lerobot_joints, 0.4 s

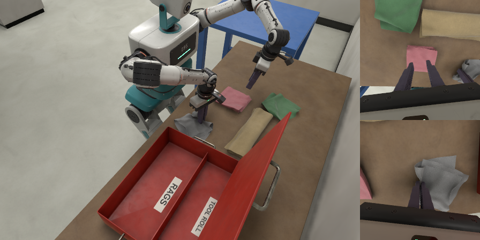R joints 130 29 -128 124 113 -61 93, 346 -130 16, -1 -2 -100, -27 -96 2, 4. L joints 125 16 -119 74 137 -93 -121, 461 98 148, -21 0 -98, 19 -98 -4, 39. Torso joints 286. Base. Camera 704 -803 904, -38 53 -76, 81 59 1
{"right_j1.pos": 129.9, "right_j2.pos": 28.8, "right_j3.pos": -128.3, "right_j4.pos": 124.0, "right_j5.pos": 113.4, "right_j6.pos": -60.7, "right_j7.pos": 92.6, "right_grip.pos": 3, "left_j1.pos": 125.4, "left_j2.pos": 15.7, "left_j3.pos": -119.0, "left_j4.pos": 74.2, "left_j5.pos": 136.5, "left_j6.pos": -92.8, "left_j7.pos": -121.2, "left_grip.pos": 30, "t1.pos": 285.6, "forward.pos": 0.0, "left.pos": 0.0, "turn_left.pos": 0.0}

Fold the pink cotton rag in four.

{"right_j1.pos": 128.9, "right_j2.pos": 30.0, "right_j3.pos": -127.1, "right_j4.pos": 124.2, "right_j5.pos": 112.6, "right_j6.pos": -62.2, "right_j7.pos": 93.0, "right_grip.pos": 5, "left_j1.pos": 125.3, "left_j2.pos": 15.7, "left_j3.pos": -119.0, "left_j4.pos": 74.2, "left_j5.pos": 136.5, "left_j6.pos": -92.7, "left_j7.pos": -121.2, "left_grip.pos": 30, "t1.pos": 286.2, "forward.pos": -0.1, "left.pos": 0.0, "turn_left.pos": 0.0}
